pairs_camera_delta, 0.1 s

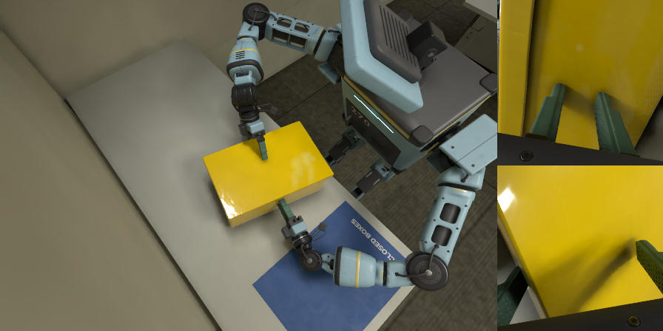R 35 -56 1001, 23 84 49, 34 41 -85, 110. L 118 138 973, -42 -80 42, 0 47 88, 31. Base. Camera 1022, 1 -46 -89

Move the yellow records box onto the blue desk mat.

R: position x=+34 y=+39 z=-32 rotation rx=-3.4 ry=-0.2 rz=-2.2 grip=-1 | L: position x=+25 y=+14 z=-18 rotation rx=+0.5 ry=-0.9 rz=-0.6 grip=+2 | base forward=+0 left=+0 turn_left=+0.0
